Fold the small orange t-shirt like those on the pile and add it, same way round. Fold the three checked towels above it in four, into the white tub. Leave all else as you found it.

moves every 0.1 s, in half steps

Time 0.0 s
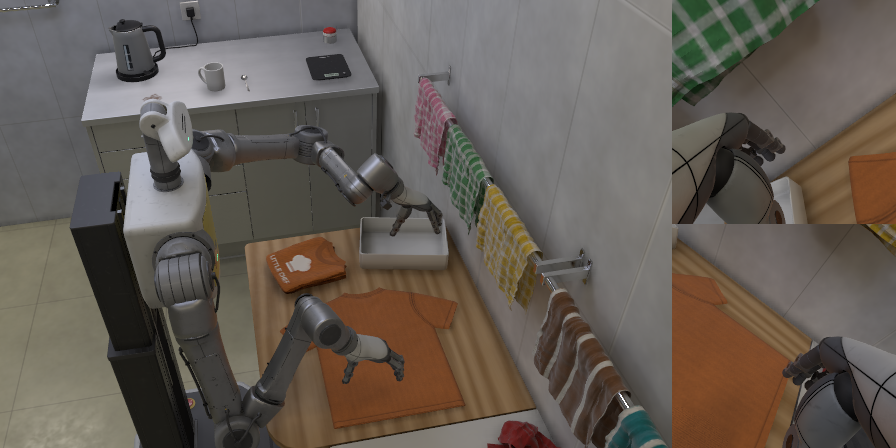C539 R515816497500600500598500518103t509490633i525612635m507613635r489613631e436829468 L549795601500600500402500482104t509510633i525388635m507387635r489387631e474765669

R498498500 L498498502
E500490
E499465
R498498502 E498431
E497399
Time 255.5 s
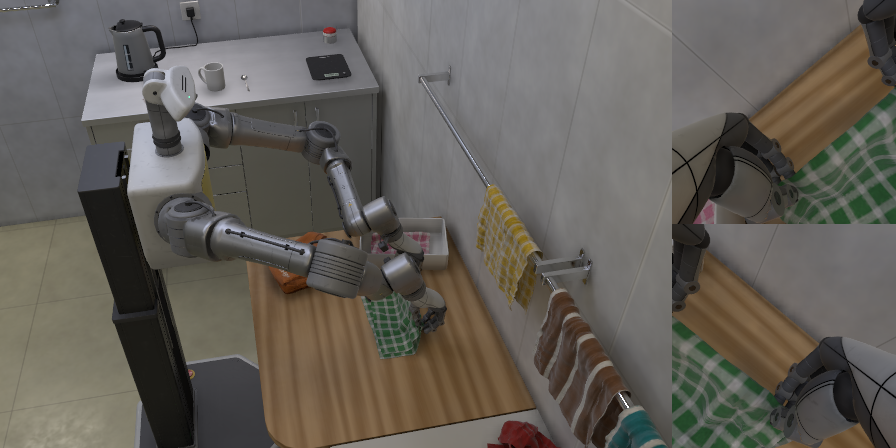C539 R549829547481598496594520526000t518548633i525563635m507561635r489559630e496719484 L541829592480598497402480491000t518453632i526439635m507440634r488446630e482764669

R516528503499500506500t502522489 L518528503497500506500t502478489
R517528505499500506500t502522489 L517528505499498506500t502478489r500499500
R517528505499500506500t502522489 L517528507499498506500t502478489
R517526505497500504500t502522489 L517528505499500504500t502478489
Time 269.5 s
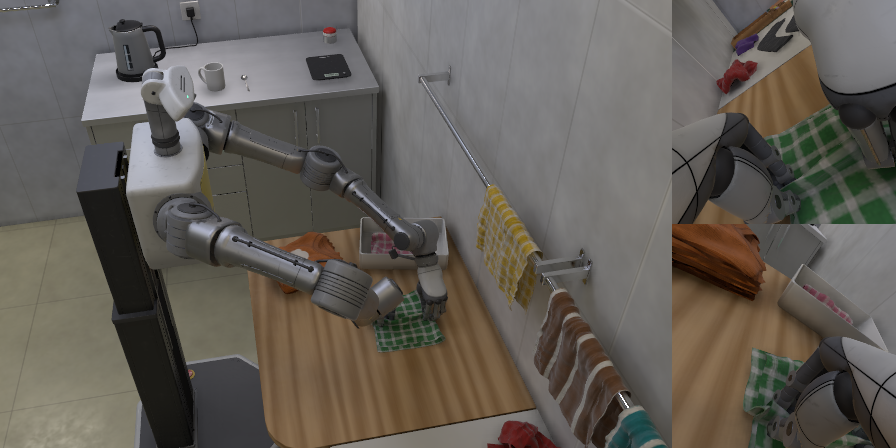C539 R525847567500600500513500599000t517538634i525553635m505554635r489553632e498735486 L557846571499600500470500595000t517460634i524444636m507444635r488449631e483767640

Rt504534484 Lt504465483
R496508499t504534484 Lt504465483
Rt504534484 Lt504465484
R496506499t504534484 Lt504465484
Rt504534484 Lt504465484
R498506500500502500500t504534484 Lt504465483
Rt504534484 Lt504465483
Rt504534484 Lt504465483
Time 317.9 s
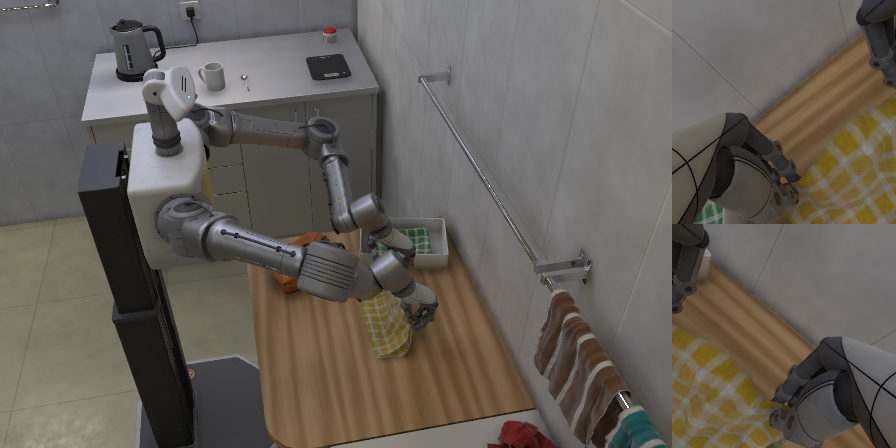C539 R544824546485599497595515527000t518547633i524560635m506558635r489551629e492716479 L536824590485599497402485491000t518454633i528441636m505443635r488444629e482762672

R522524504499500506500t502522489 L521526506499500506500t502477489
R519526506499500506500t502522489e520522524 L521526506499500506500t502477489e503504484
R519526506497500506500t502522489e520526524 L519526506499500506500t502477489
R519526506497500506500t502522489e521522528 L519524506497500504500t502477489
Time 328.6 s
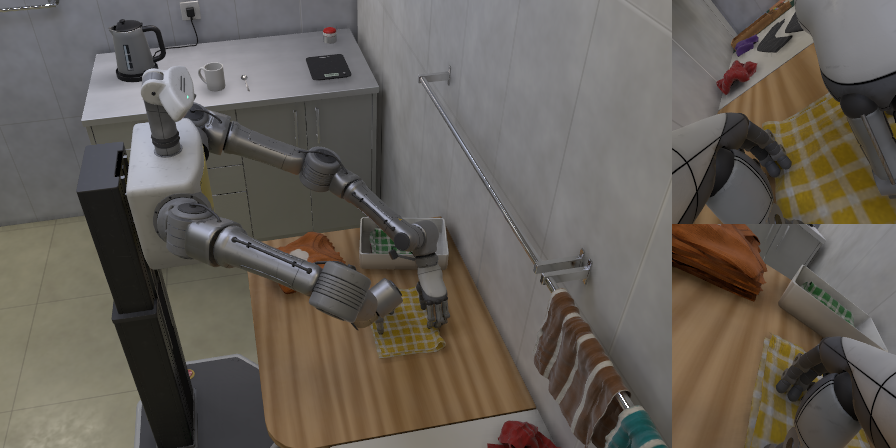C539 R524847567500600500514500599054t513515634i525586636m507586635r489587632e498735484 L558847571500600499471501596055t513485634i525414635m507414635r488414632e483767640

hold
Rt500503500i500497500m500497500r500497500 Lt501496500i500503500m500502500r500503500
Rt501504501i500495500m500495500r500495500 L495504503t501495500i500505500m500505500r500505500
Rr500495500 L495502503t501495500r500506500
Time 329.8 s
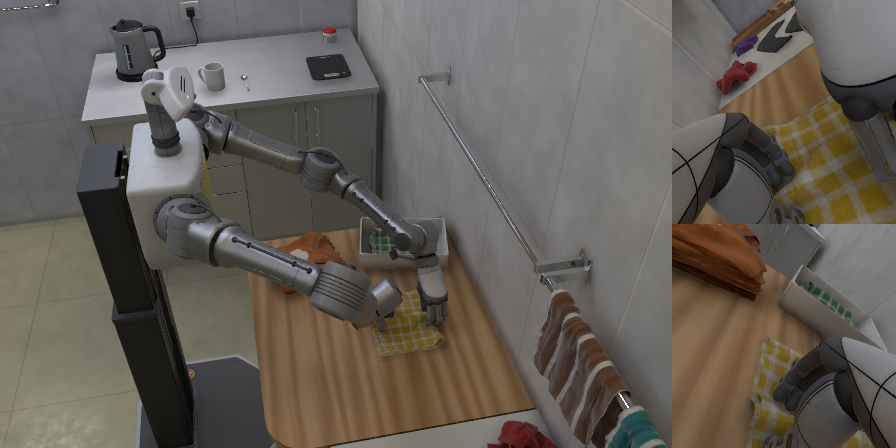C539 R524846567500600500514500599035t514522634i525574636m507573635r489570632e498735485 L558847570500600499471501596034t514475634i525424635m506427635r488432632e483767639

Rt501506500i500494500m500495500r500494500 Lt501496500i500505500m500505500r500506500
R496506501t501506500i500493500m500495500r500494500 Lt501496500i500505500m500505500r500506499
Rt501506500i500493500m500495500r500494500 Lt501495500i500505500m500505500r500506499
R496506499t501506500i500493500m500495500r500494500 Lt501495500i500505500m500505500r500506500
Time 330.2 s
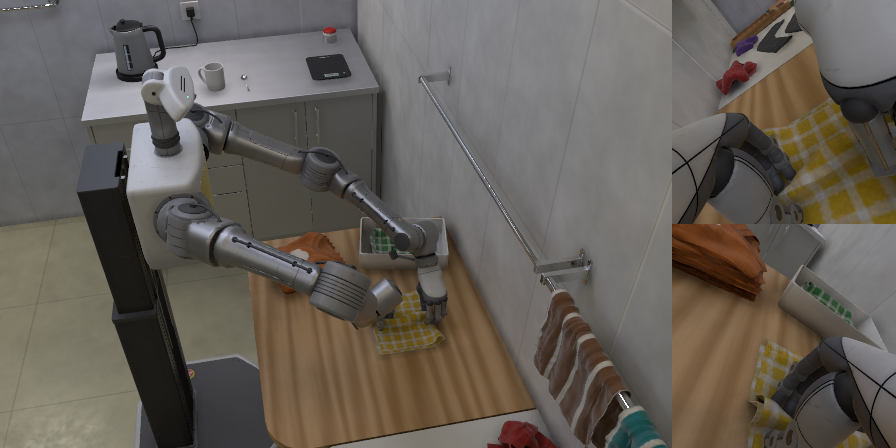C539 R524846567500600500514500599022t515528635i525566636m507566636r489562632e498735485 L557847570500600499471500596022t515470634i525431635m507434635r488440631e483767639

Rt501507500i500493500m500494500r500494500 Lt501495500i500505500m500505500
Rt501507500i500492499m500494500r500494499 L497502506t501495500i500505500m500505500r500505500
Rt501507500i500492499m500494500r500494499 L497504506t501495500i500505500m500505500r500506500
Rt501507499i500493499m500494499r500494500 L497504506500500498500t501495500i500505500m500505500
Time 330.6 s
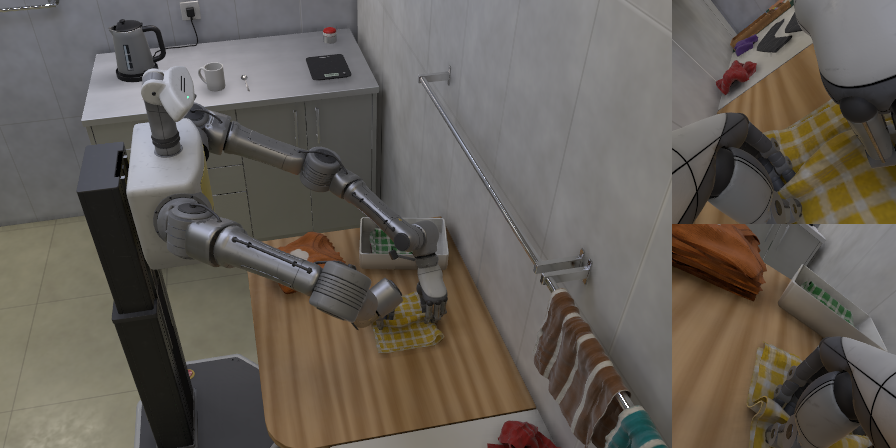C539 R524846567500600500514500599010t516533635i525559636m507560636r489555631e498735485 L557847570500600500471500596013t516466634i525436636m507438635r488446632e483767639

Rt501508500i500494500m500494500 Lt501495500i500505500m500505500
Rt501508499i500495499m500494499 Lt501494500i500506500m500505500
Rt500502500i500495499m500494500 Lt501494500i500507500m500506500
Rt502514496i498493498m500496498 Lt500498499m500507499
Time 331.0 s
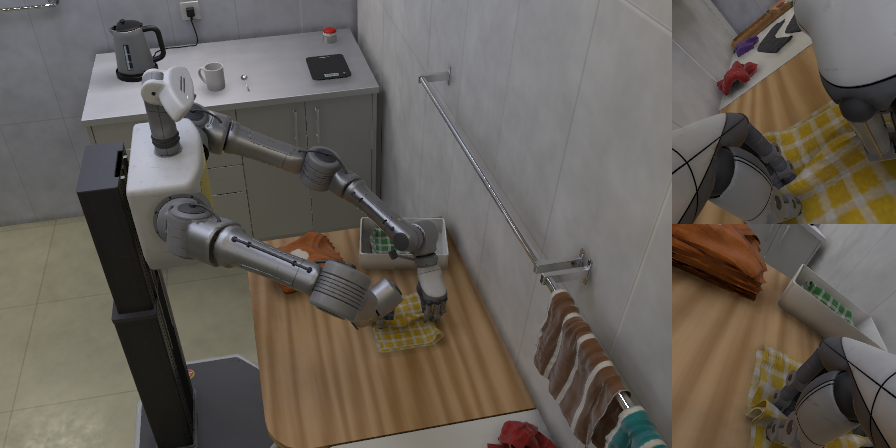C539 R524846567500600500514500599002t516535635i526553635m507554636r489552632e498735485 L558846570500600499471501596006t516463635i526440637m507442637r488449632e483767640

Rt503527490i496487495m499493496 Lt502486496i498509497m499506498
Rt505539483i494481491m499490494 Lt503472490i497515493m499509495
Rt505538483 L497504506t505462483i495520490m499512493
Rt505538483 L497504506t504464484i496519491
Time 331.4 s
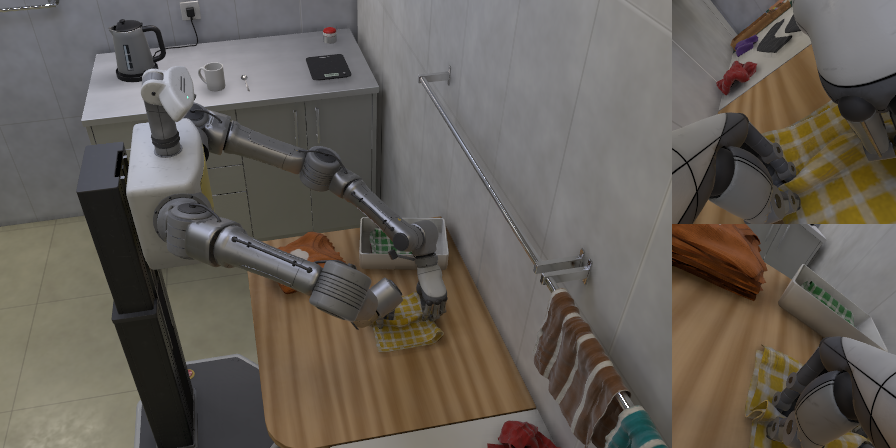C539 R524846567500600500514500599000t516537635i525552635m508554636r489552632e498735485 L557847570500600500471501596000t517459634i527444635m507443636r488449632e483767640

R496508501t505538483m498489494 Lt504465484
Rt505539483i494481491 Lt504466484i494517492m497512494
Rt505539483m498488494 Lt504466484i496520491
Rt505539483 Lt504466483
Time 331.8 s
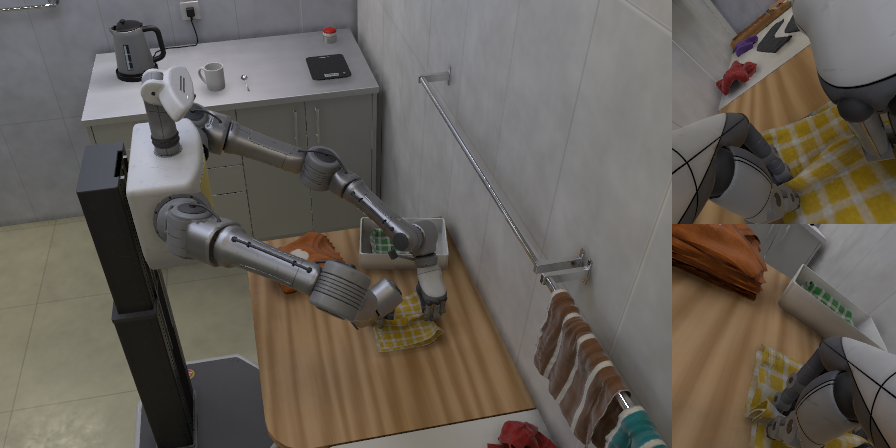C539 R524846567500600500514500599000t516537635i525553635m506554636r489552632e498735485 L557846571500600500471500596000t517458634i524443636m506444636r488449632e483767640

Rt505539483 Lt504466483i499521490m499512494
Rt505539482 Lt504466484
R496506501t505539482 Lt504466484i494519491
Rt505539482 Lt504466484
R496508501t505539482 Lt504466484
Rt505539482 Lt504466484
Rt505539482 L497502504t504466484
Rt505539482 Lt504466483
Rt505539482 L497504504t504466483
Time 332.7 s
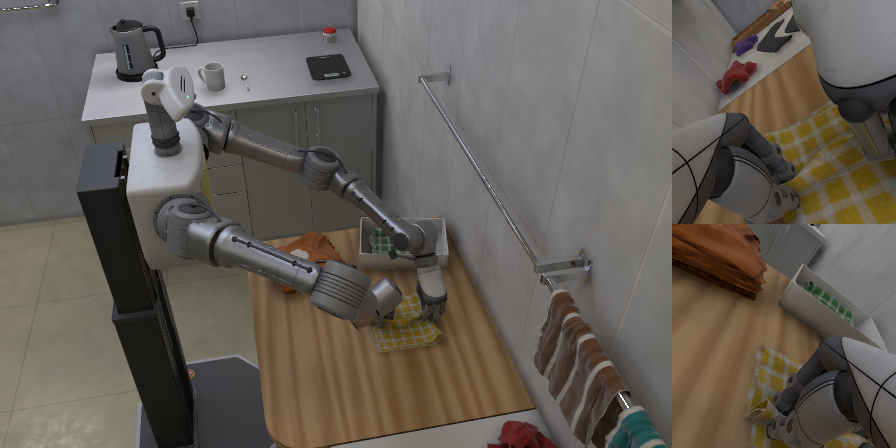C539 R524846567500600500514500599000t516537635i525553635m506554636r489552632e498735485 L557846571500600500471500596000t517458634i527444636m507444636r488449632e483767640

Rt505539482 Lt504466484
Rt505539482 Lt504466484
Rt505539482 Lt504466484
Rt505539482 Lt504466483
Rt505539482 Lt504466483
Rt505539482 Lt504466483
Rt505539482 Lt504466484
R496506501t505539482 Lt504466484
Rt505539482 Lt504466483
Rt505539482 Lt504466483
Rt505539482 Lt504466483
Rt505539482 Lt504466484
Rt505539482 Lt504466484
Rt505539482 L497502504t504466483
R496500501t505539482 L497498504t504466483
R496492501t505539482 L499490504t504466484
R496484501t505539482 L499480504t504466484
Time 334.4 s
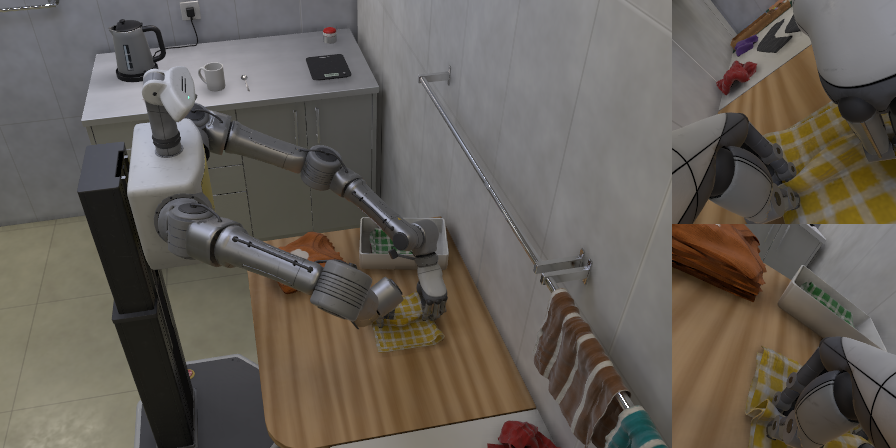C539 R525845567500600500514500599000t516537635i525553635m506554636r489552632e498734485 L558846571500600500471500596000t517457634i527444636m507444636r488449632e483767641

R496474501t505538482 L497470504t504466484
R494466499t505538482 L497462504t504466484
R496462501t505538482 L499460504500500500500t504466483
R496462501t505538482 L499460504t504466483
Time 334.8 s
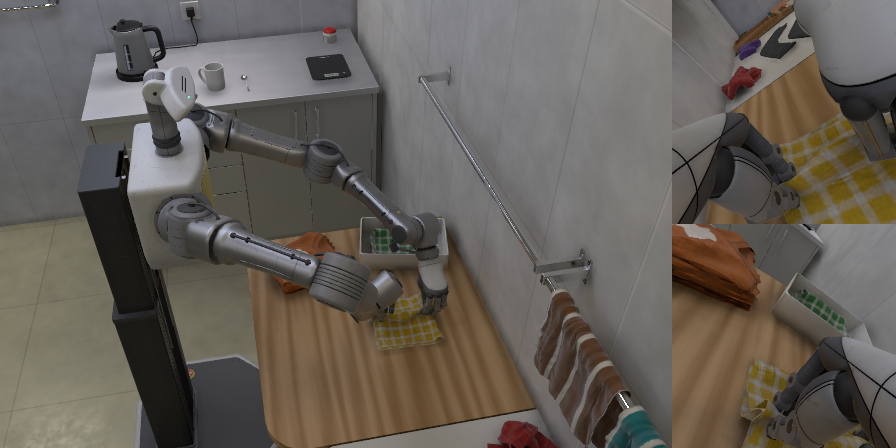C539 R524839567500600500514500599000t516537635i525553635m506554636r489553632e497728484 L558839570500600500471500596000t517457634i527444636m507444636r488449632e484764645

R496464501t505538482 L499460506t504466483m498514493
R496462501t505538482 L499458506t504466483
R496462501t505538482 L499458506t504466483
R495458505500502500500t505538482 L499456506t504467483m503511494e507474505
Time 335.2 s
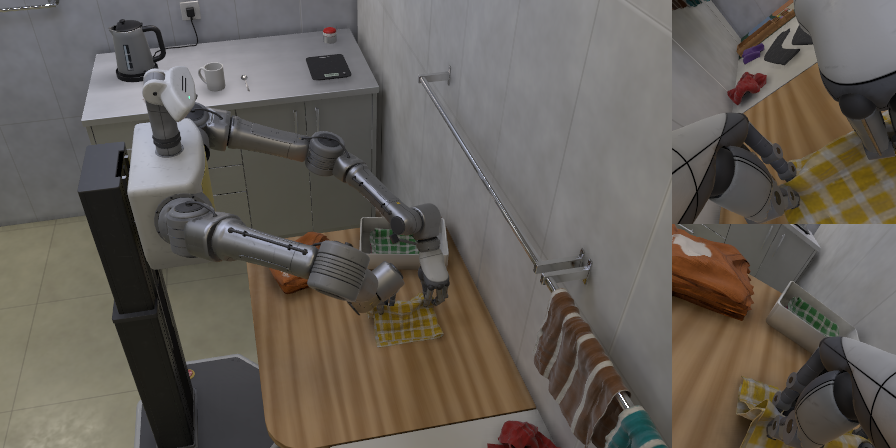C539 R524831567500600500514500599000t516537635i525553635m506554636r489553633e497721485 L558831571500600500471500596000t517457634i527444636m502446636r488450631e486760648

R493456505t505538482 L497454506t504467484i493520491
R495456507t505538482 L498452510t504467483
R494458509t505538482 L498454512500502500500t504467484m502512494
R494460511500502502500t505538482 L498456512t504467484
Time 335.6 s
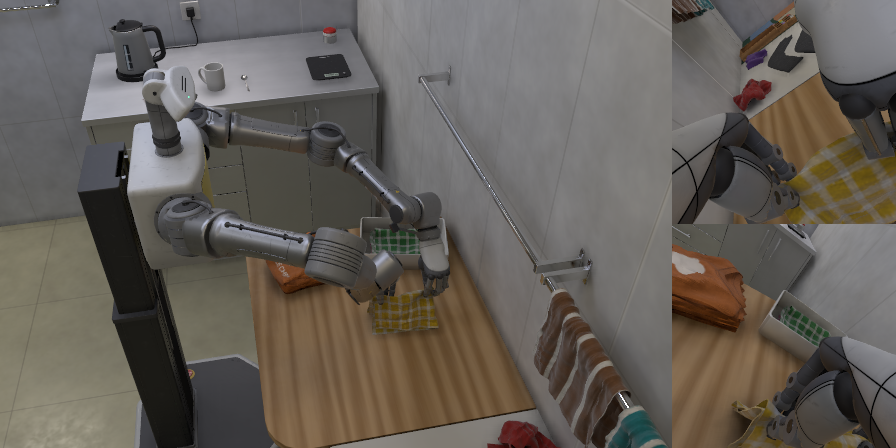C539 R524823568500600500515500599000t516537635i525553635m506554636r489553633e495713485 L557823572500600500472500596000t517456634i528444636m506445636r488449632e487754652

R494462513t505538482 L498460512t504467484
R494468513t505538482 L497466514t504467483
R493476515500502500500t505538482 L497472516500502500500t504466484
R490484519500504500500t505538482 L497480518t504466484
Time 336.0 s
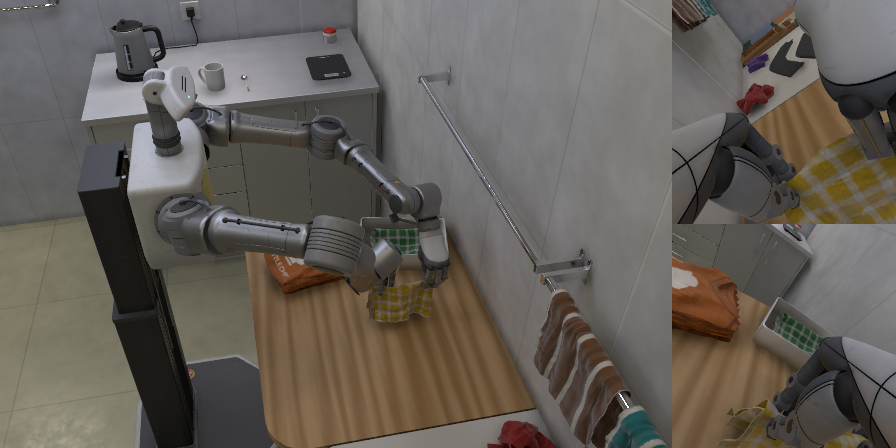C539 R524817570500600500516500599000t516537635i525553635m506554636r489553633e495707487 L557817574499600500473500596000t517457634i528444636m507444637r488449632e487751656

R489488524500504500500t505538482 L496486522500504500500t504466484
R490490531500504500500t505538482 L495488528500504498500t504466483i493520491m499514493
R489492537500504500500t505538482 L494490533500504498500t504466483e500492520
R489494537500506500500t505538482 L494490533500504500500t504466483i493521490
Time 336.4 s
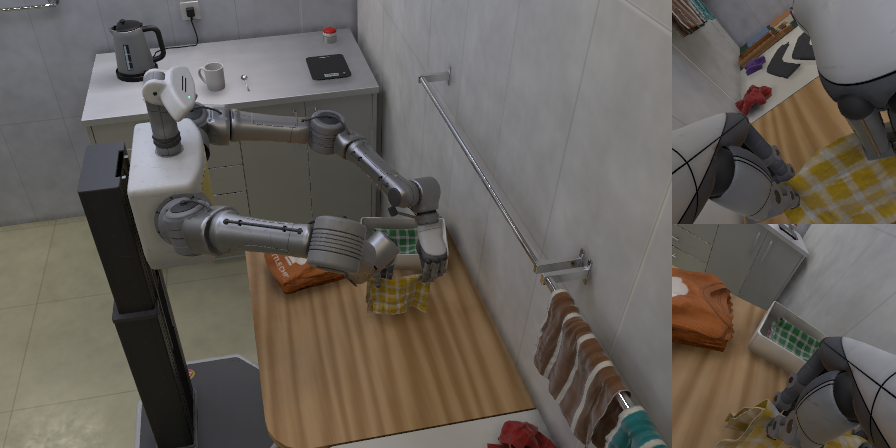C539 R523815576500600500518500598000t516537635i525553635m506554636r489553633e496708489 L556815578500600500475500597000t517457635i525443636m510444637r488449632e487749661

R490496533t505538482 L495492529500504500500t504465483i495522490
R491498527t505538482 L496494524t504465483
R492498519500502500500t505538482 L497496518500502500500t504465483i494522490
Rt505538482 Lt504465483
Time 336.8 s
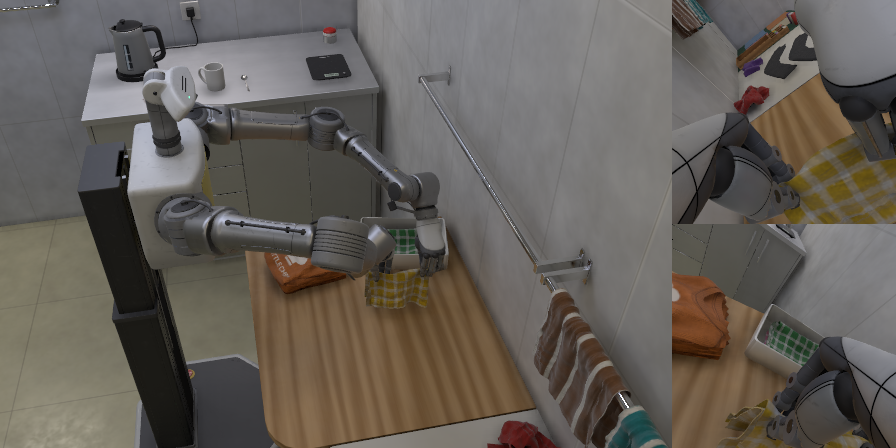C539 R522815581500600500520500598000t516537635i525553635m506555636r489553633e497709491 L555815583500600500477500597000t517457635i525443636m509444637r488449632e487749664

Rt505538482 Lt504465483
Rt505538482 Lt504465483
Rt505538482 Lt504465483
Rt505538482 Lt504465483
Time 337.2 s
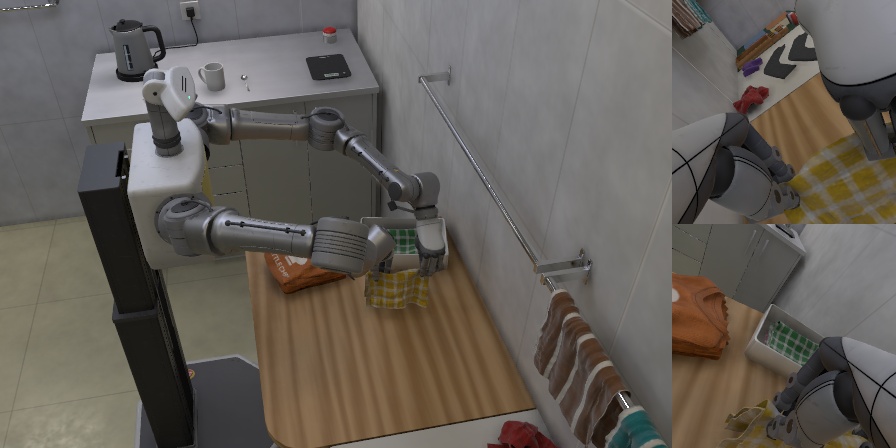C539 R522815581500600500521500598000t516537635i525553635m506555636r489553633e497710491 L555815583499600500477500597000t517457635i526443636m509444637r488449632e487749665

Rt505538482 Lt504465483
Rt505538482 Lt504465483
Rt505538482 Lt504465483
Rt505538482 Lt504465483
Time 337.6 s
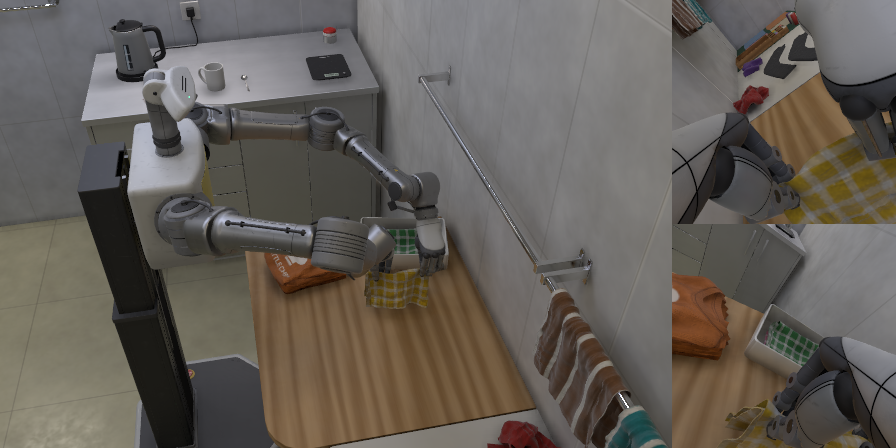C539 R522815581500600500521500598000t516537635i525553635m506555636r489553633e497710491 L555815583499600500477500597000t517457635i526443636m509444637r488449632e487749665

Rt505538482 Lt504465483
Rt505538482 Lt504465483
Rt505538482 Lt504465483
Rt505538482 Lt504465483
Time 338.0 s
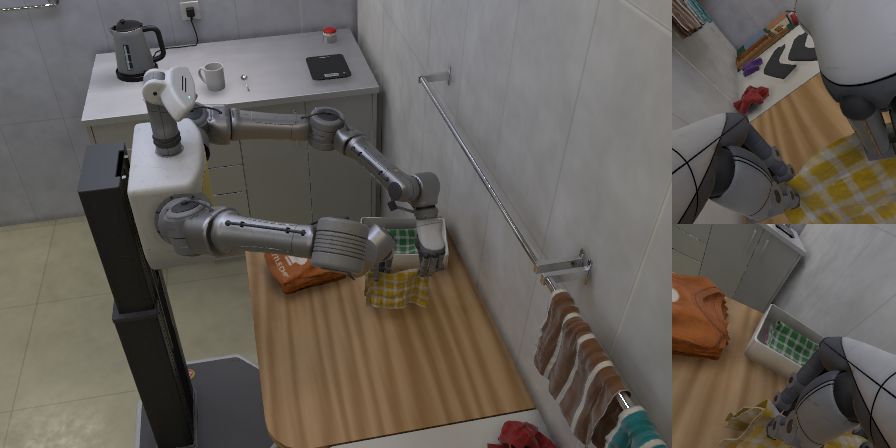C539 R522815581500600500521500598000t516537635i525553635m506555636r489553633e497710491 L555815583499600500477500597000t517457635i526443636m509444637r488449632e487749665

Rt505538482 Lt504465483
Rt505538482 Lt504465483
Rt505538482 Lt504465483
Rt505538482 Lt504465483
Rt505538482 Lt504465483
Rt505538482 Lt504465483
Rt505538482 Lt504465483
Rt505538482 Lt504465483
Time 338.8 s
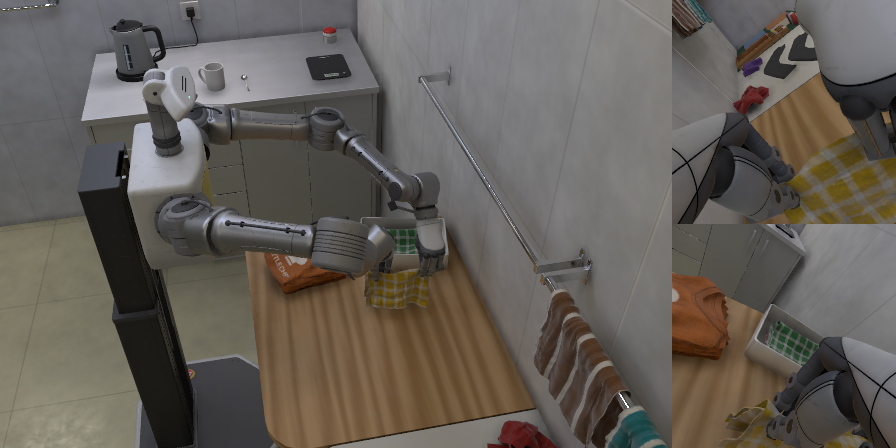C539 R522815581500600500521500598000t516537635i525553635m506555636r489553633e497710490 L555815583499600500477500597000t517457635i526443636m509444637r488449632e487749665

R495500507t505538482 L499496506t504465483
R496500511t505538482 L498496510t504465483
R495500517500502502500t505538482 L499498518t504465483
R496498524500504500500t505538482 L500498522t504465483
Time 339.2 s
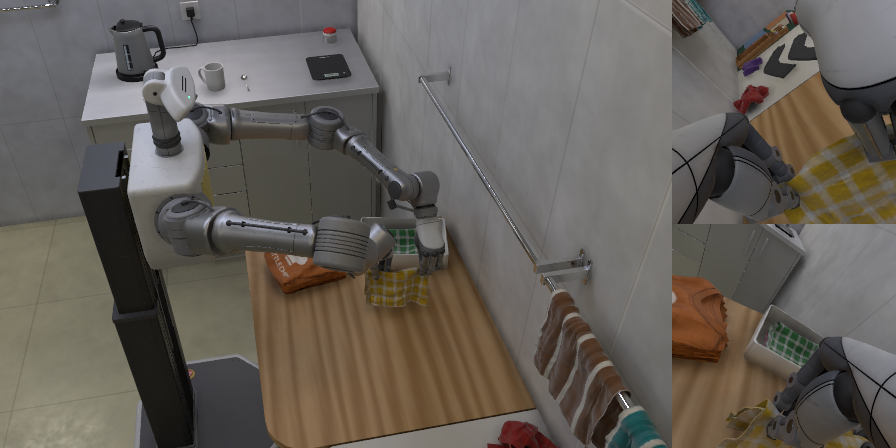C539 R522815583500600500521500598000t516537635i525553635m506554636r489553633e498710492 L555815585500600500477500597000t517457635i526443636m509444637r488449632e486749666

R496500532500504500500t505538482 L499498526t504465483
R496502534500504500500t505538482 L501498529t504465483
R497502536t505538482 L500500531500498498500t504465483
R498502534500504500500t505538482 L500500531t504465483
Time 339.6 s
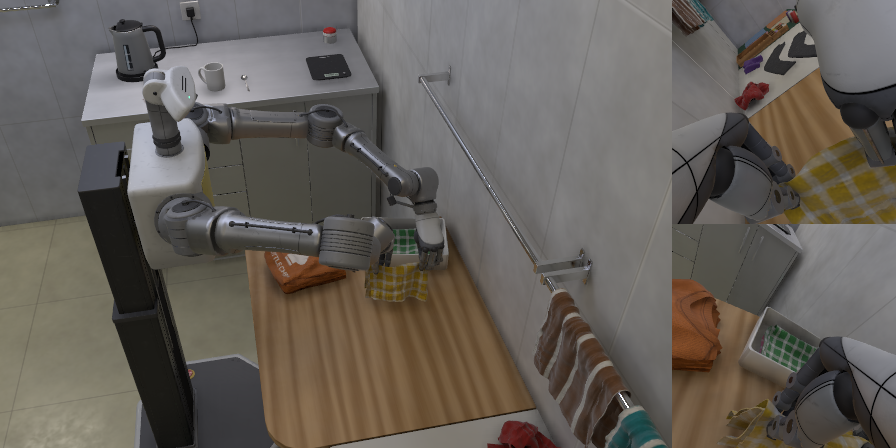C539 R522816589500600500523500597000t516537635i525553635m506554636r489553632e501713496 L556815590500600500477500597000t517457635i526444636m509444637r488449632e485750670

R497502536500504500500t505538482 L500500531t504465483
R498502534500504500500t505538482 L502500531t504465483
R498504534500504500500t505538482 L502502531t504465483
R498504534500504500500t505538482 L502502531500498500500t504465483
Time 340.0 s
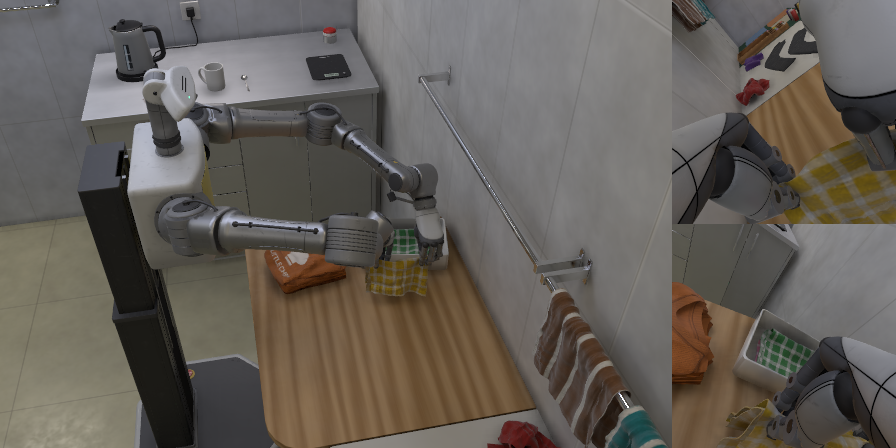C539 R523816596500600500526500597000t516537635i525553635m506554636r489553632e503716500 L556816596500600500477500597000t517457635i526444636m509444637r488449632e484750674

R498506534500504500500t505538482 L502502531t504465483
R500504535t505538482 L502502533t504465483
R500506533500504500500t505538482 L502504533t504465483e496498509
R498506532t505538482 L502504531t504465483e497498508
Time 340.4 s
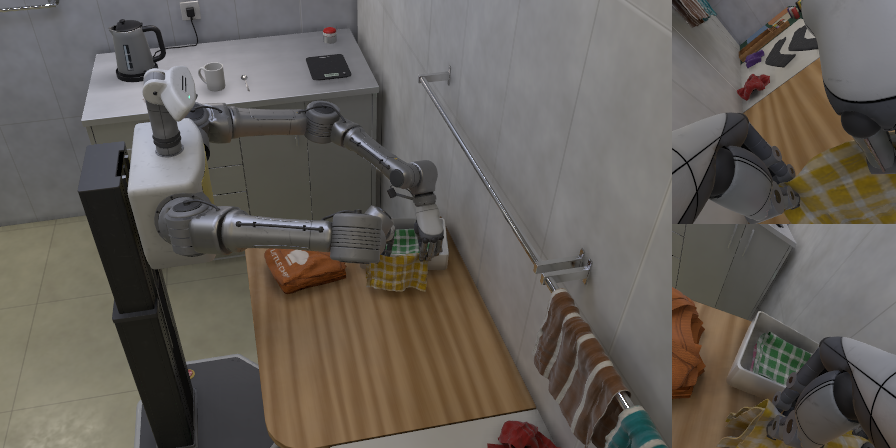C539 R523818603499600500529501596000t516537635i525553635m506554636r489553632e505718506 L557818603500600500476500597000t517457635i526444636m509444637r488449632e483751677

R498506532t505538482 L503504529t504465483
R502508531t505538482 L505506529t504465483
R502512531t505538482 L506508532t504465483
R502514531t505538482 L506512532t504465483
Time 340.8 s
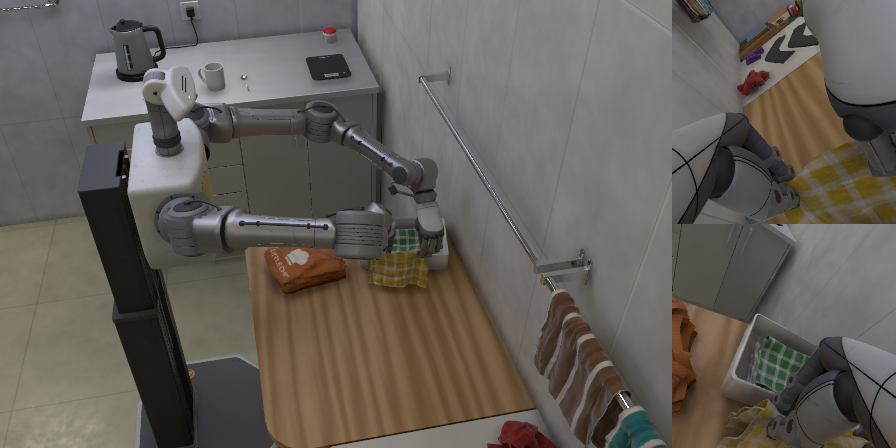C539 R524820609500600500529500596000t516537635i525553635m506554636r489553632e507721511 L558820608500600500476500597000t517457635i526444636m509444637r488449632e482752679

R502514531t505538482 L506512532t504465483
R503514529t505538482 L506512532t504465483
R502512531t505538482 L506510532t504465483
R502510531t505538482 L504508531t504465483
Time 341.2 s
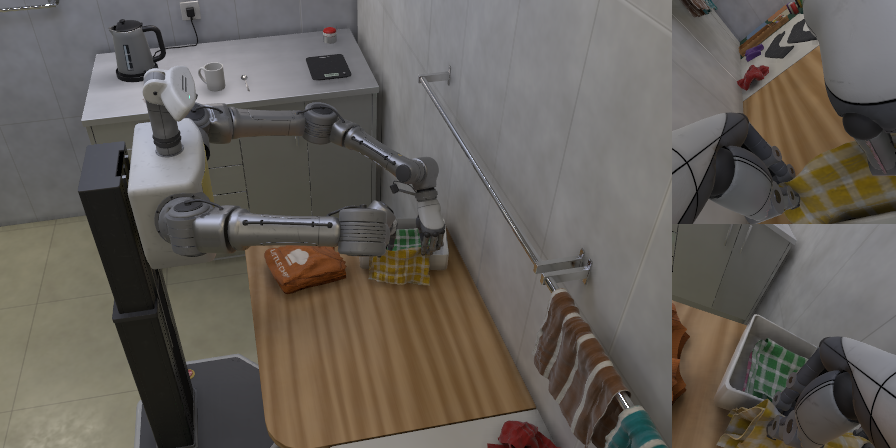C539 R526823616499600500529501596000t516537635i525553635m506554636r489553632e509724517 L560823614500600500476500597000t517457635i526444636m509444637r488449632e481754681

R500508531t505538482 L504506531t504465483
R500506533500502500500t505538482 L504504533t504465483
R500504533t505538482e504498542 L504502533t504465483
R500502535t505538482e504496545 L504500533498498498500t504465483
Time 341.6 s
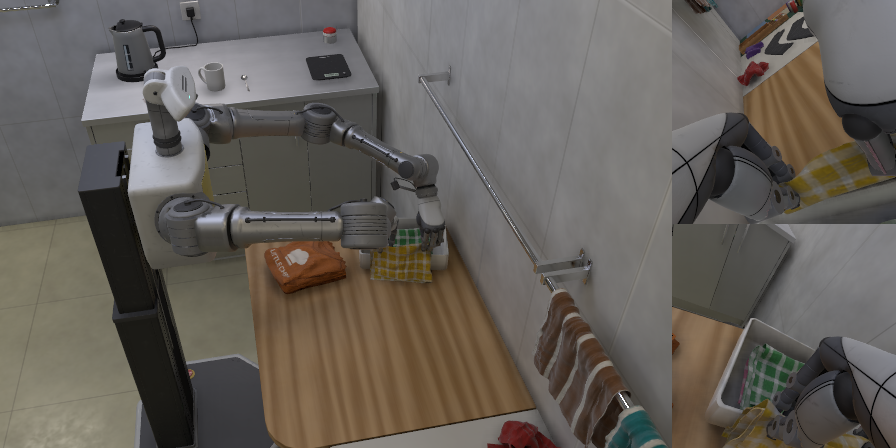C539 R527825621499600499529501596000t516537635i525553635m506554636r489553632e510725524 L560824620500600500476500597000t517457635i526444636m509444637r488449632e480755683

R500500535498500500500t505538482e503498541 L504500535t504465483
R500502535t505538482e502500543 L502500535498500500500t504465483
R498502534t505538482 L502500535t504465483
R498502532t505538482 L502500533t504465483
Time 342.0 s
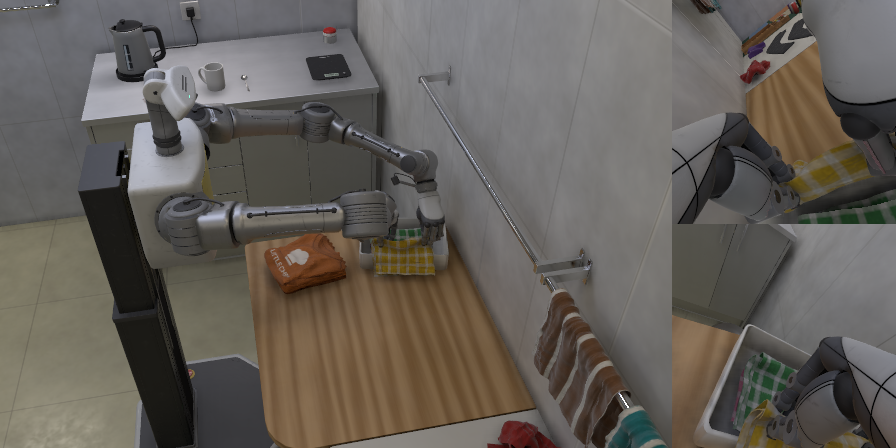C539 R528825629499600498529502596000t516537635i525553635m506554636r489553632e510725532 L561825628500600498476502597000t517457635i526444636m509444637r488449632e479756686

R498504532498500500500t505538482 L502502533t504465483
R498502532t505538482 L502500535498500500500t504465483
R496502534t505538482 L500500535t504465483
R496502534t505538482 L500502535t504465483
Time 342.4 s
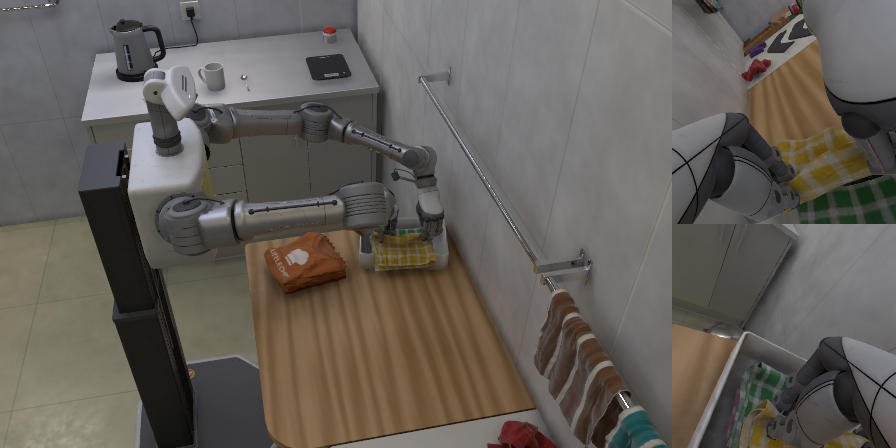C539 R528826635499600497529503596000t516537635i525553635m506554636r489553632e510725540 L562826634500600497476503597000t517457635i526444636m509444637r488449632e477757688

R496504534t505538482 L500502533t504465483e498502498
R496504534498500500500t505538482 L500502533t504465483e501500496
R496506532t505538482 L500504533498500500500t504465483e499502496
R496506532t505538482 L500506533t504465483
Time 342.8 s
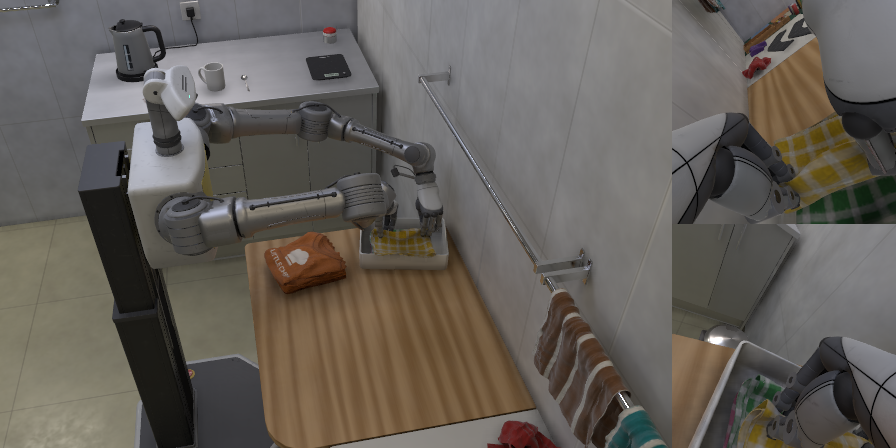C539 R528827641499600496529504596000t516537635i525553635m506554636r489553632e509725548 L562827640500600497476503597000t517457635i526444636m509444637r488449632e477757690

R496510530t505538482 L500508531t504465483
R496512530500500500500t505538482 L500510531t504465483
R497516528498500500500t505538482 L499512528498498500500t504465483
R495516528t505538482 L499514526t504465483
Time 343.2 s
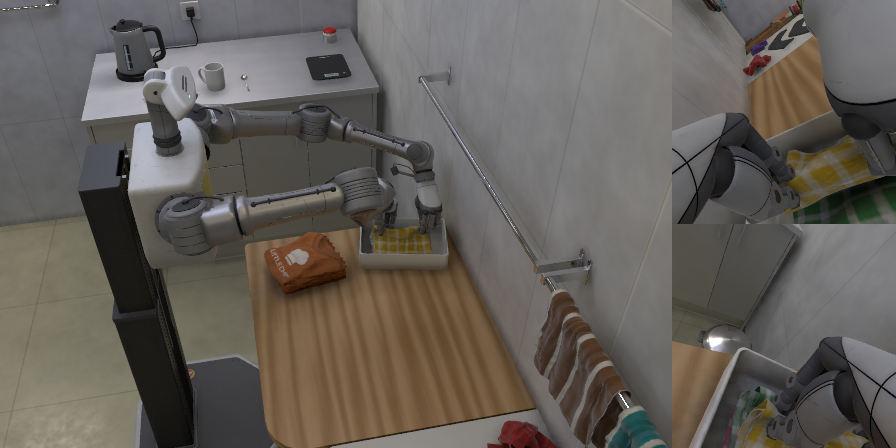C539 R529831648499600495529505596000t516537635i525553635m506554636r489553632e508726555 L562830647500600495476505597000t517457635i526444636m509444637r488449632e476759690

R495518526t505538482 L500518524t504465483
R496520520498502500500t505538482 L498518520498500500500t504465483
R495522513t505538482 L499518514t504465483
R496520511498500500500t505538482 L498518510t504465483
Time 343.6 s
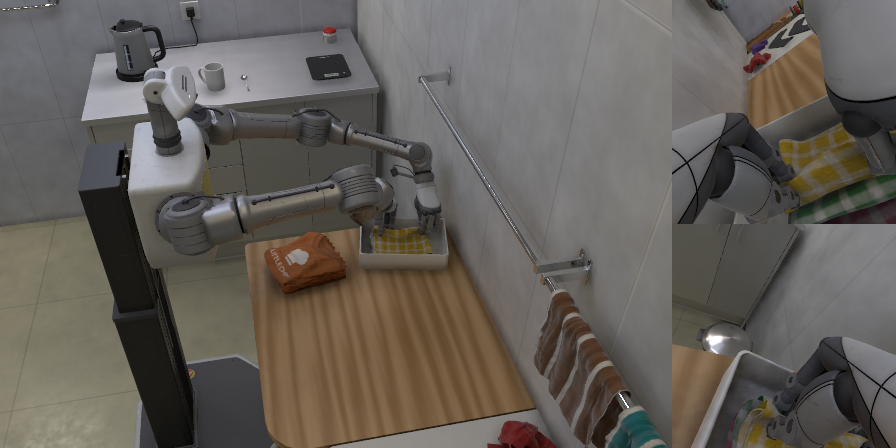C539 R529835652499600494529506595000t516537635i525553635m506554636r489553632e506729562 L562835651500600494475506597000t517457635i526444636m509444637r488449632e476762688

R495518507t505538482 L497516506t504465483
R495512505t505538482 L497510504t504465483
Rt505538482 L498504502498500500500t504465483
R494502499t505538482 Lt504465483
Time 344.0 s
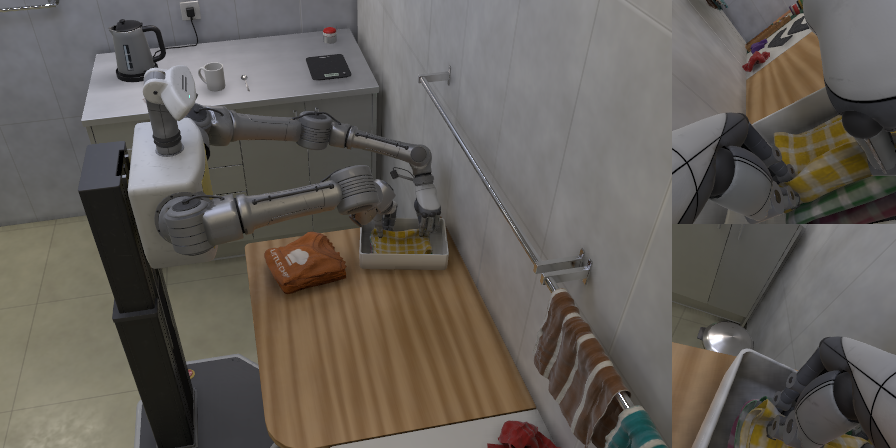C539 R529838654500600493529507595000t516537635i525553635m506554636r489553632e506731564 L562838653500600493475507597000t517457635i526444636m509444637r488449632e476764686

R494500497t505538482 Lt504465483
Rt505538482 L496496497502500498500t504465483
Rt505538482 Lt504465483
Rt505538482 Lt504465483
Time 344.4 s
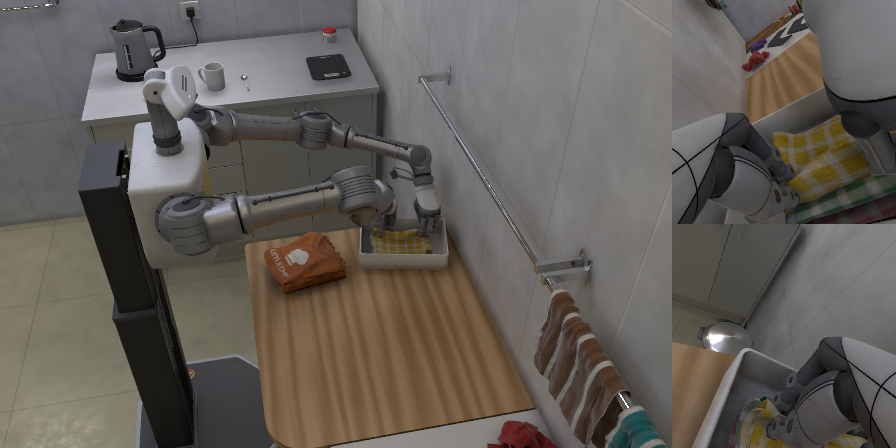C539 R529838654500600493529507595000t516537635i525553635m506554636r489553632e506732564 L562838653500600493476507597000t517457635i526444636m509444637r488449632e476764687

Rt505538483 Lt504465483
Rt503530488i497489495m500494496r500503499 L498494498t503474488i496515493m497509494r500495500
R494494499t501510496i500506501m500507499r500510500 L498490500t500495496i499497499m497496497r500486501
R494492499t499494499i500516500m500512500r500521501 L496488499t498511499i499488499m498487499r500483500
R494490499t498490500i499517500m500516500r500515499 L496488499t498515500i500485500m498487499r500488500
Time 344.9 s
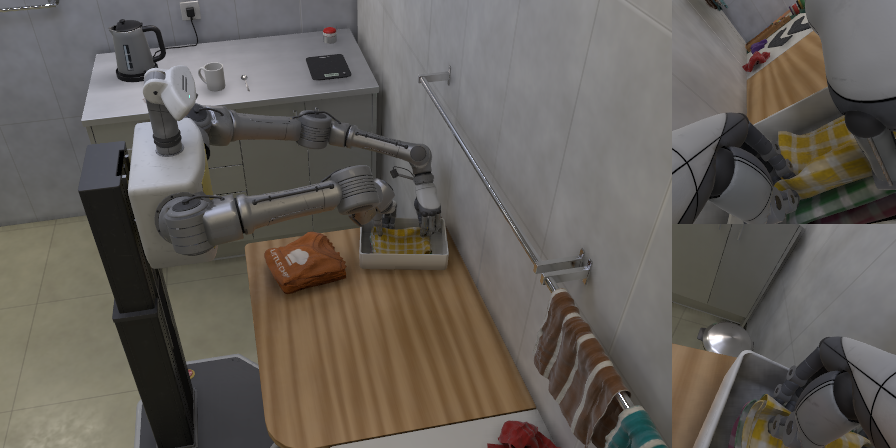C539 R529837654500600493529507595003t517541633i525560636m506561636r489564633e506731564 L563837653500600493476507597002t517457633i525439636m507438635r488437632e476763687

R496492499t498487501i499515499m500513500 L496490499t497516501i500486499m499488500r500491499
R498492500t499494500i500506499m500506499r500502499 L496490499t499507501i500494500m500495500
R498492500i500501500 L496490499t500501500i500500499
R498490500m500499500 L496490499i500502500
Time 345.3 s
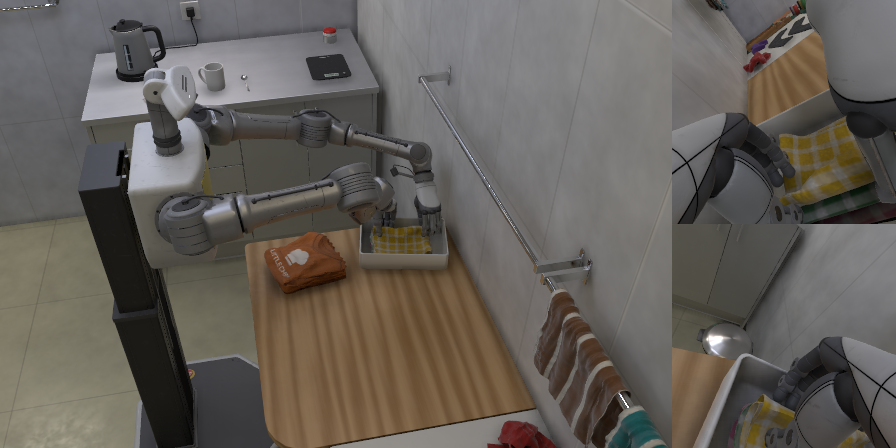C539 R528836654499600493529507595027t515529634i525573635m506572635r489572631e505730565 L563836653500600493476507597028t515472634i525427635m507428635r488428631e476763688

R498490500 L496488499t500499500
R496492499 L496488499
R496492497 L496490499
R496492497t500501500 L494492499
